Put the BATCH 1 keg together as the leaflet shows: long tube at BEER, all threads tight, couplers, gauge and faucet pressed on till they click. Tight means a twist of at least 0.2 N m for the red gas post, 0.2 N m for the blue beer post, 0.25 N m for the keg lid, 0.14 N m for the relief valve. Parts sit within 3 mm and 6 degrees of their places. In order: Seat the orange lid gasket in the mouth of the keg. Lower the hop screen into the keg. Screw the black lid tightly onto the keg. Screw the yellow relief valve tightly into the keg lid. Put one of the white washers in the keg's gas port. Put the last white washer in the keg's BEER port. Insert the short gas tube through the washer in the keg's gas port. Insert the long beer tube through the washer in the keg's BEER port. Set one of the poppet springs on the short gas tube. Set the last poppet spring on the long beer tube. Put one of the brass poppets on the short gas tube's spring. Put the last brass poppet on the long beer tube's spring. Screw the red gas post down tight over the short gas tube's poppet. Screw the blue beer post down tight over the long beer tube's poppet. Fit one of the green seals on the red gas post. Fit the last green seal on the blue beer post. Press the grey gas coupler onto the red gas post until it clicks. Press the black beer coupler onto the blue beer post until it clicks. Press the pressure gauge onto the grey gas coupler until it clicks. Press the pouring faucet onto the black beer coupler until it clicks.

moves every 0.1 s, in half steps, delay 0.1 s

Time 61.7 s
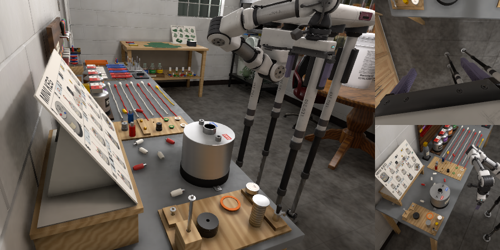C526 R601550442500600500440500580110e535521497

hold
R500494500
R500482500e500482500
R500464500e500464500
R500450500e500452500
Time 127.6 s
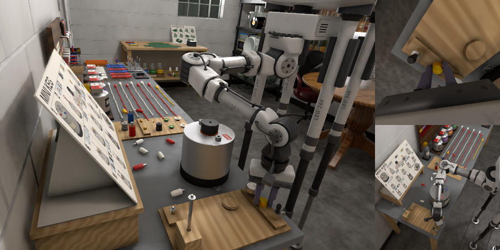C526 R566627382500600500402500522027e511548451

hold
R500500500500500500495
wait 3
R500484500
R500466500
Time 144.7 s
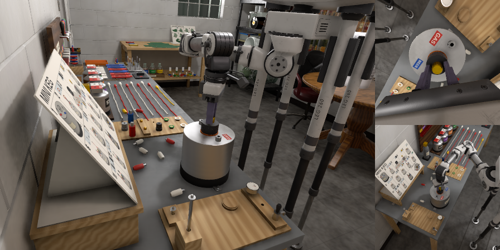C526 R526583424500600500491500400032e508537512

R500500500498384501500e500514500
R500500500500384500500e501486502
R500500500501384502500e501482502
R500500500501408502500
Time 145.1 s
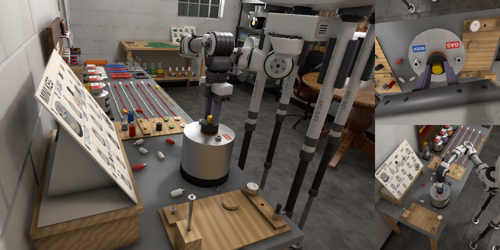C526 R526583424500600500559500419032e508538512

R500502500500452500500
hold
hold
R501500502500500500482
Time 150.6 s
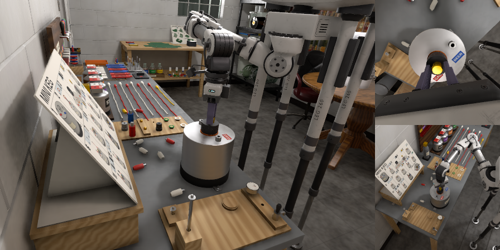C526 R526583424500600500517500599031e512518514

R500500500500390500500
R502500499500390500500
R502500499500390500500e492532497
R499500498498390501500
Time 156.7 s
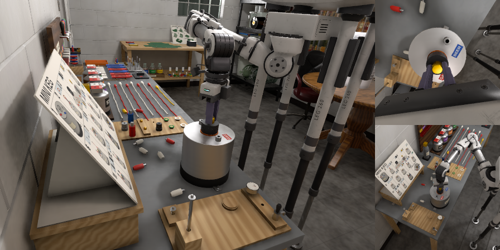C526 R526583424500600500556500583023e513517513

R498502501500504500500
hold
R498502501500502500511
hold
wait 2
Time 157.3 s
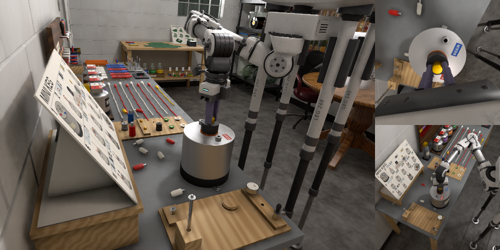C526 R526583424500600500557500582023e513517513

hold
hold
hold
hold
R500482500
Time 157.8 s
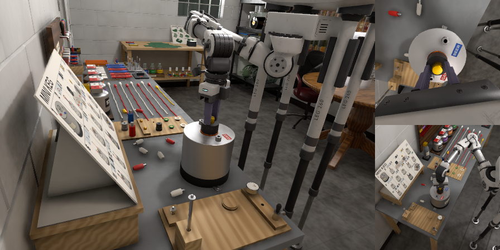C526 R526584424500600500558500582034e513517514

R500464503500498500500
R496454514500492500500
R492458531500484500512
R484478558500474500500
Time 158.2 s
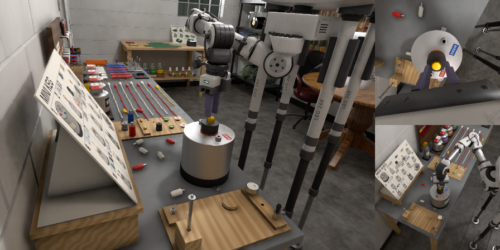C526 R525577426500600500555500584034e514515515

R480502584500466500500
R477524599500464500500
R476538603500466500500e552548603
R476548603501470502500e561548601
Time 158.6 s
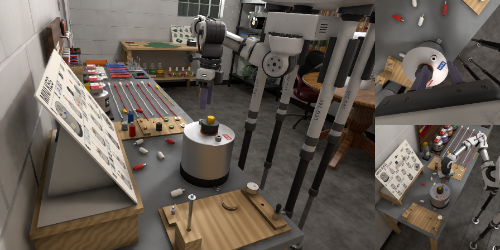C526 R521578443500600500534500594046e520521531

R476552600501474502500e566550591
R476556598500476500500e572554586
R476558598500476500500e578548578
R475560596500476500500e579544567
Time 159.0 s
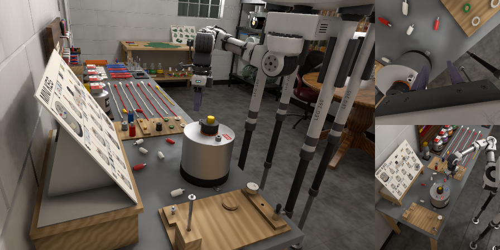C526 R516591467500600499514501599046e538534555

R476562595501476502500e579540558
R478564593501474502500e580540553
R476566592501474502500e575538544
R477568589500474500500
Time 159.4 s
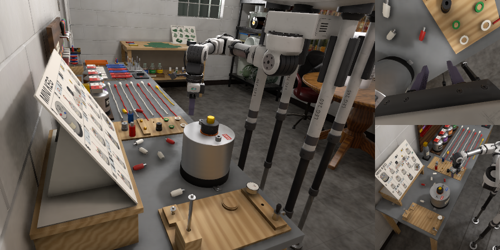C526 R511604486500600500496500600046e554543566

R477572589500472500500
R477570583501468502500e559522523
R480572575501468502500e544516515
R488560553501476502500
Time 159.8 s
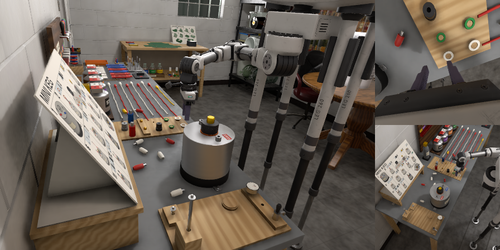C526 R507619504500600499475501597046e567548571

R492544531
R496520511
hold
R500500500
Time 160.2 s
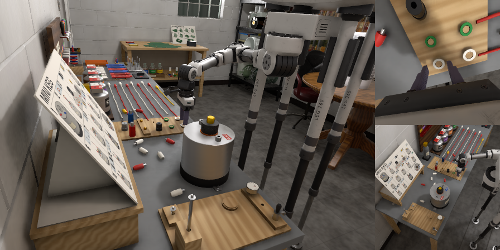C526 R506625508500600500471500596046e569551571

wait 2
R500510503
R502520506500498500496
R501524504
R501520502500500500500
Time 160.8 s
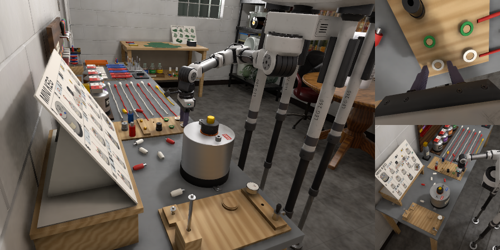C526 R506627508500600500470500595046e569552572

R500512500500502500496
hold
R500500500500500500500
R500498500500500500496
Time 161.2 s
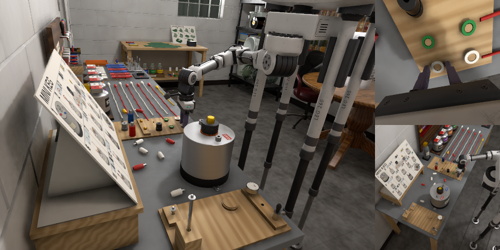C526 R506630508500600500471500596038e569553571

hold
R500500500500500500496
hold
R500500500500500500496
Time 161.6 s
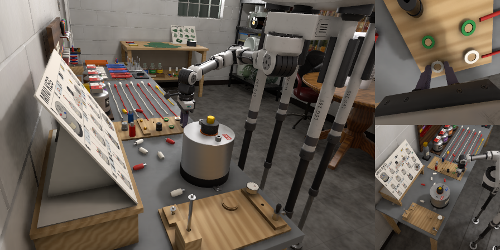C526 R506629508500600500471500596031e569553571

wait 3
R500484497
R500464494500498500500
R505448485500486500500
R509444471502474499500
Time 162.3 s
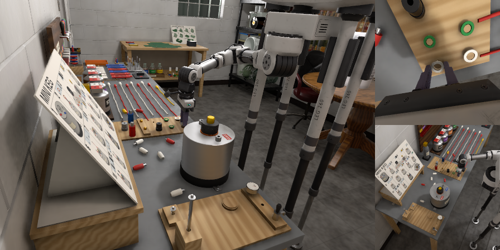C526 R506626508500600500470500595031e569552572

R513438454502466499500e472460495
R516434442500464500500e461460489
R519432430500462500500
R523432422500462500500
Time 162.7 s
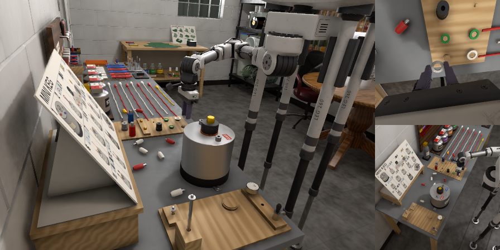C526 R508613500500600500451500587031e564544570

R523432417500462500500
R525434412499464498500
R525436410499466498500e425466456
R525440410500468500500e423460448
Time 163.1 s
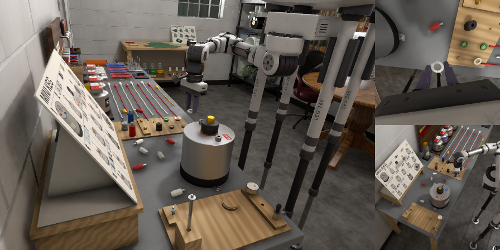C526 R514597480500600500427500569031e548536562

R525442407500468500500e419462437
R527446406500466500500e420466429
R525448404500466500500e421468421
R527452403499466498500e425470414
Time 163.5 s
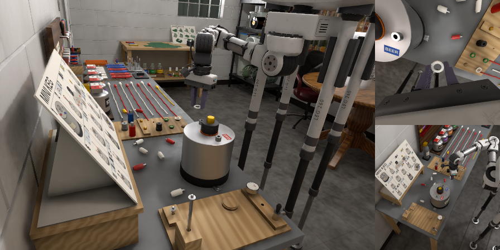C526 R519585461499600500413499550031e531528548

R526454401499466498500e429472406
R526460401500464500500e434474399
R527466400500464500500e441474395
R526474401500462500500
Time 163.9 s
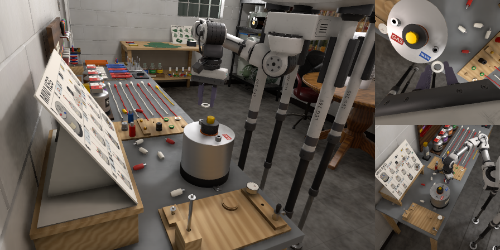C526 R524576440500600501404500526031e517523527

R524484408499462498500
R522496415497462500500
R518510426498462501500e473504420
R516524436498462501500e478512429
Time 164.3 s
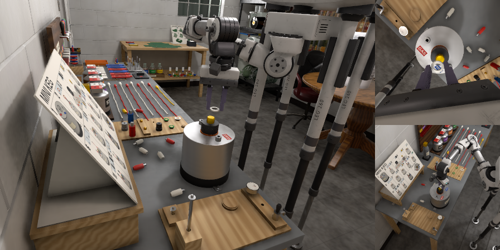C526 R529574422500600500400500500031e510522508

R515540450500468500500e483518443
R510552462500478500500
R506552479500488500500
R502542490
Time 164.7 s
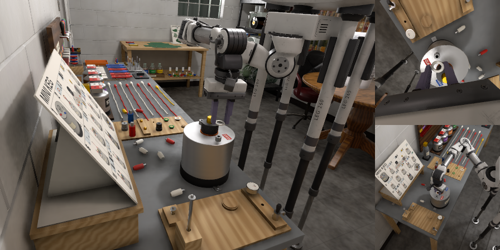C526 R531581413500600501402500481031e507525499

R500524497
R500508500
hold
hold
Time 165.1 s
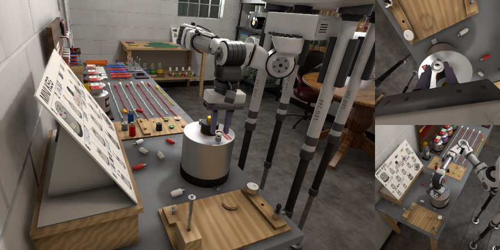C526 R532587411500600500402500479031e506528498

hold
R500500500
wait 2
R499506496
R499512493
R500512494
R500510497
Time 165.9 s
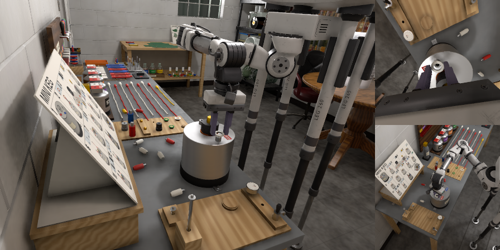C526 R532588411500600501402500479031e506529497

R500508500
R500508500
hold
hold
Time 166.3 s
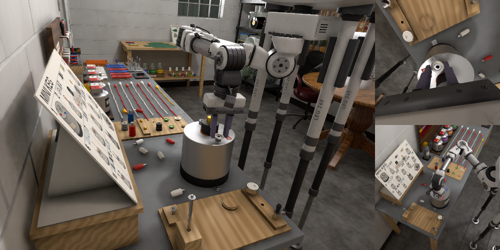C526 R532590410500600501402500479031e506530497

hold
R500506500
R500512500
R500514500
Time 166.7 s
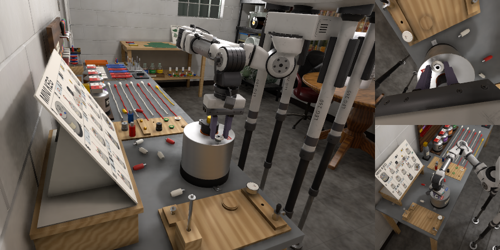C526 R532591410500600501402500479031e506531497

R500512500
hold
hold
hold
